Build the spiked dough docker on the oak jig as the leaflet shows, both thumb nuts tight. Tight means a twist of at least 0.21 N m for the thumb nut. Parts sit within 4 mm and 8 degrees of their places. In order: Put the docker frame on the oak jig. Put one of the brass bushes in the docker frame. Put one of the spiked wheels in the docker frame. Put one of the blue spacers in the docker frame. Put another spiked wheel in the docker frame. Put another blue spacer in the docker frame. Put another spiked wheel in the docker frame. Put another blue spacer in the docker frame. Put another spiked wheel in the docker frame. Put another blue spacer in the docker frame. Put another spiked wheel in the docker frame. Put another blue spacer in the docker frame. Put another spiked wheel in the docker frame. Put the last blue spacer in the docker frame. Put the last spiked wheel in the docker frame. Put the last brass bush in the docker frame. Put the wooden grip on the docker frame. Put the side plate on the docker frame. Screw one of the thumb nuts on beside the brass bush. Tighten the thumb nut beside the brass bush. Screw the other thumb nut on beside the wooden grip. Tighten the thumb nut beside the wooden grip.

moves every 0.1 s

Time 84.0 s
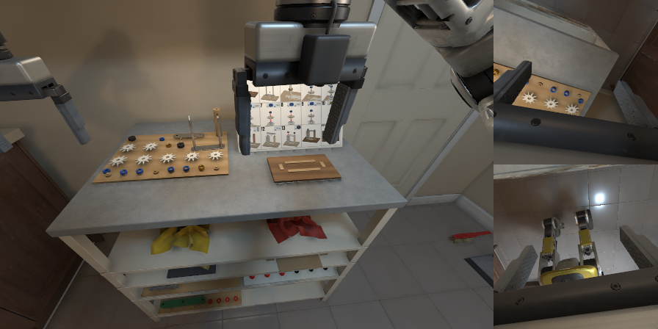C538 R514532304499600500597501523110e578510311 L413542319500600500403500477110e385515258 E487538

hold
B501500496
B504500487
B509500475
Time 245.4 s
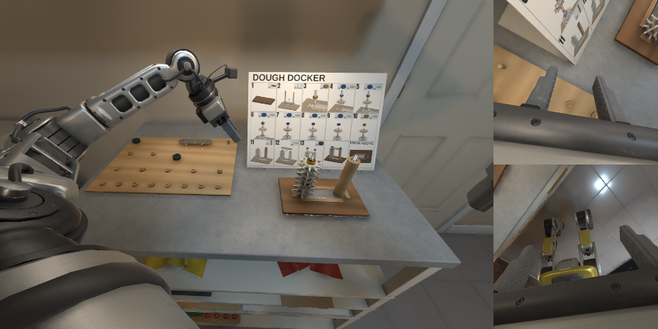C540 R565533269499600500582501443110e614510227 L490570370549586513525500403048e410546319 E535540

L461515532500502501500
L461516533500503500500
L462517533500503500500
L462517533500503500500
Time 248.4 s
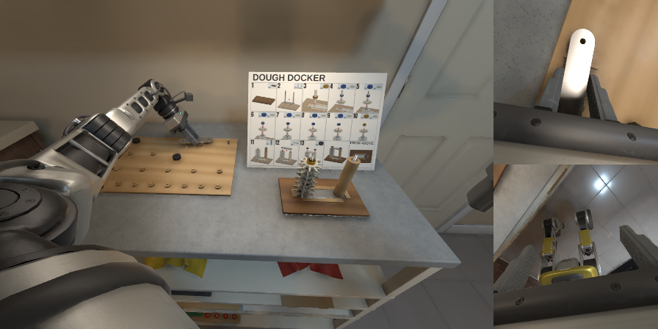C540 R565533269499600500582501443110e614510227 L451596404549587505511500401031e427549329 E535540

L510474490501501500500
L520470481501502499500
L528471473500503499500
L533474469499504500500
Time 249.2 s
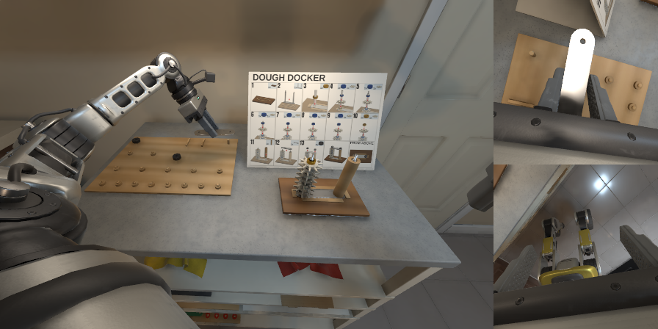C540 R565533269499600500582501443110e614510227 L477575380549587501501501400031e413547321 E535540

L537480468499502499500
L537481468499502499500
L538483468
L539485469500500500500
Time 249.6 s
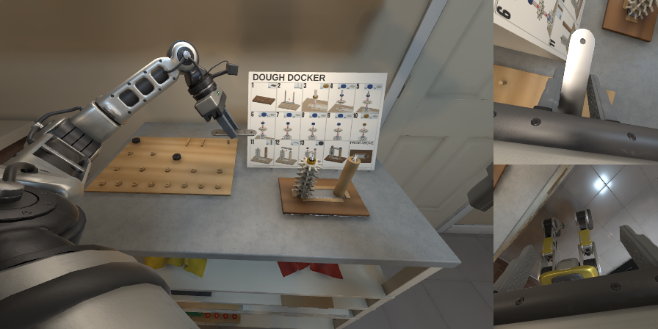C540 R565533269500600500582501443110e614510227 L491568368550587500500500400031e415548323 E535540

L540487469
L541488470500499499500
L542490471
L542491472
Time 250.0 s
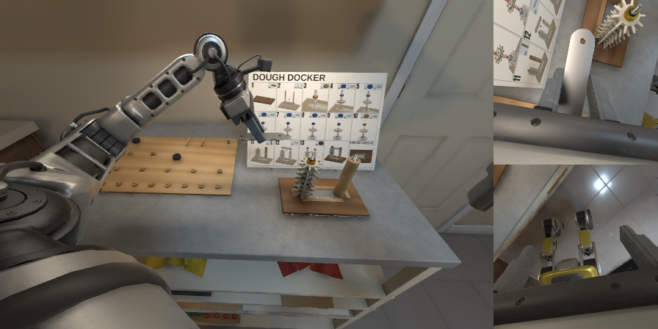C540 R565533269500600500582500443110e614510227 L512562353550587501501500400031e425551328 E535540

L543492473
L544492473
L544493473500501500500
L544493474500502500500
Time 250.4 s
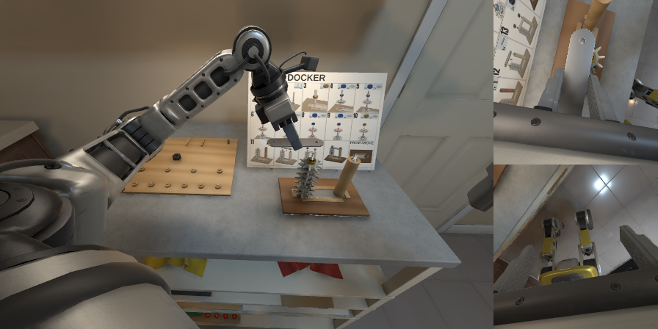C540 R565533269500600500582500443110e614510227 L529559342550587500500500400031e443552333 E535540

L543495476500502500500
L541497478500502499500
L532501482
L519507489500501500500
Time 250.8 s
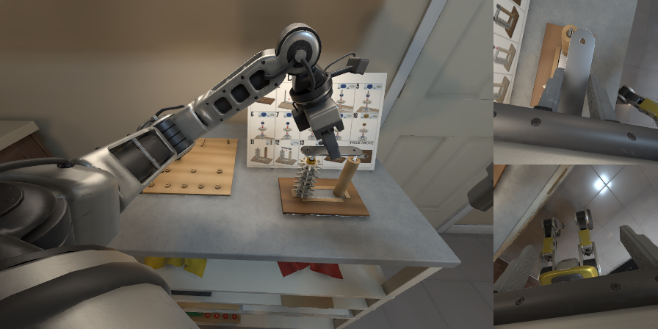C540 R565533269500600500582501443110e614510227 L548559332550587499497500400031e459551335 E535540

L509508495
L503504498
hold
L500500500
hold
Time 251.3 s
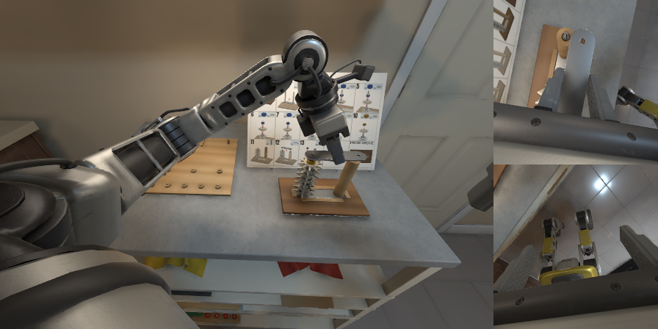C540 R565533269500600500582501443110e614510227 L549560331550587499497500400031e461552334 E535540

L502500503
L504500509
L506502512500501499500
L506505512
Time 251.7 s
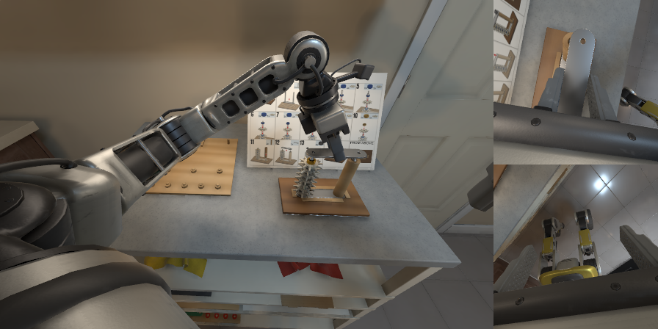C540 R565533269499600500582501443110e614510227 L551561335550587498496500400031e462552334 E535540

L505507509500501500500
L502507505
L500507501
L500507500
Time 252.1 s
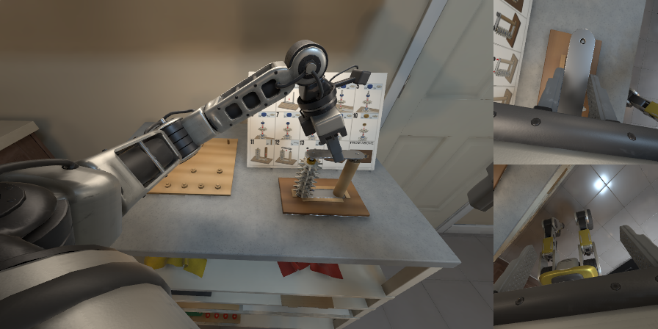C540 R565533269499600500582501443110e614510227 L552564337550587498495500400031e462553334 E535540

L500506500
L500506500
L500505500
hold
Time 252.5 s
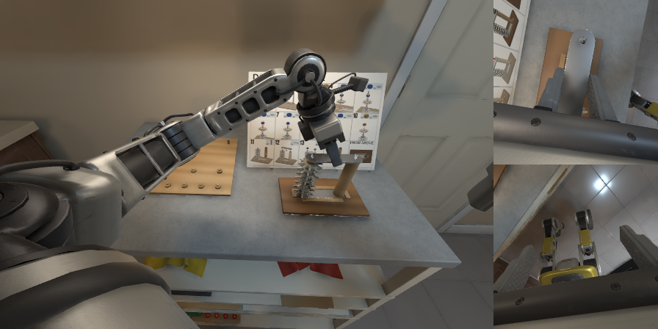C540 R565533269499600500582501443110e614510227 L552567337550587498495500400031e462554334 E535540

hold
L500501500500500500515
hold
hold
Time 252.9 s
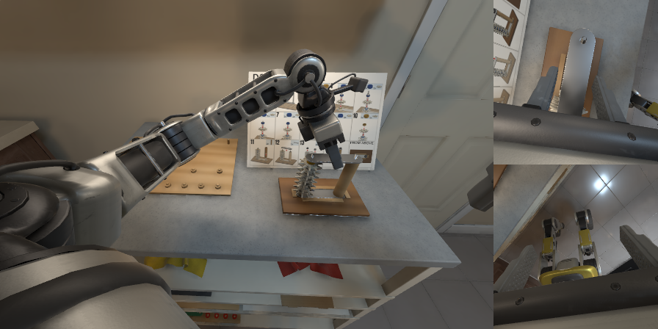C540 R565533269499600500582501443110e614510227 L552567337550587498495500400046e462554333 E535540

hold
L498495500
L495488500
L495479500
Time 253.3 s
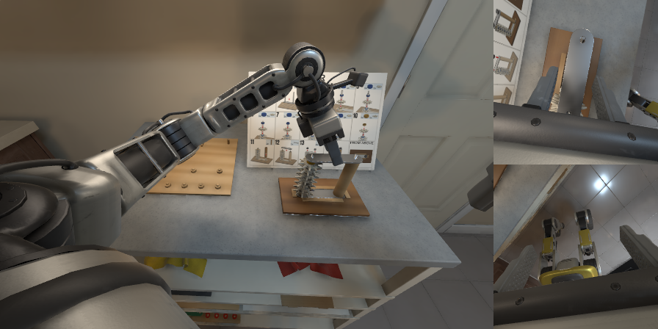C540 R565533269499600500582501443110e614510227 L551563337550586498495500400046e461553334 E535540

L497473500
L500472500
L500475500
L500482500
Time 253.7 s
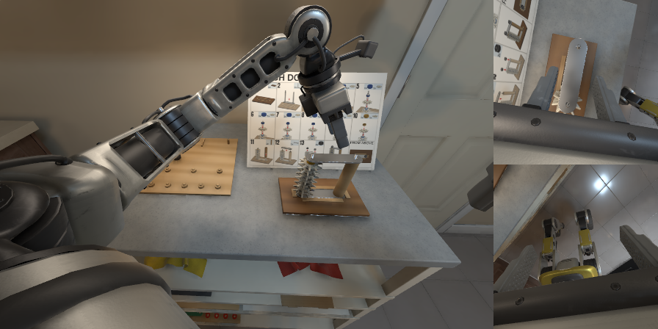C540 R565533269499600500582501443110e614510227 L550552337550587498495500400046e464547335 E535540

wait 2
L500500500
L500500500
hold
Le492487503
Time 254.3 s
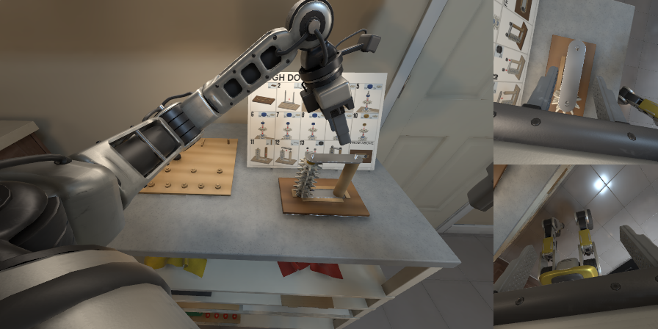C540 R565533269499600500582501443110e614510227 L550551337550587498495500400046e465546336 E535540

Le485477505
Le486475504
Le486475503
Le487474502
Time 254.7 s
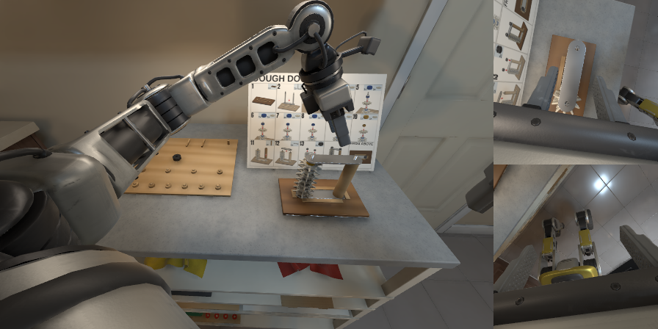C540 R565533269500600500582501443110e614510227 L551551337550587498495500400046e458535337 E535540

Re499499500 Le489475500
L500499500e489473499
Le491474498
Le492475497
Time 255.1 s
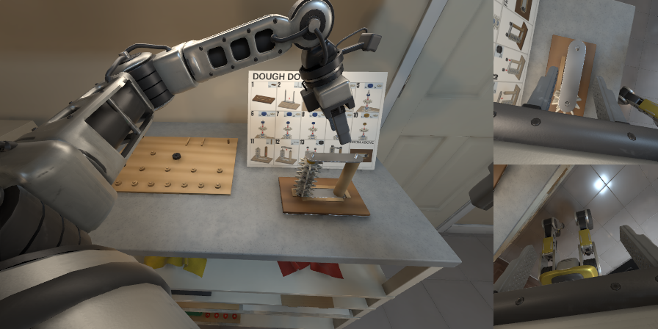C540 R565532269499600500582501443110e614509227 L550551337550587498496500400046e454523337 E535540

Le494480497
hold
hold
hold
